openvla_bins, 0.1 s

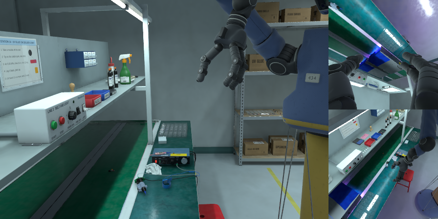R 164 -98 871, -35 94 -1, 58 21 -78, 104, tips 0 -66 177, 15 61 178, -15 61 178. Camera 722, -3 -98 -21

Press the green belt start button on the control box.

113 135 118 122 128 136 169 128 130 128 128 128 128 128 128 128
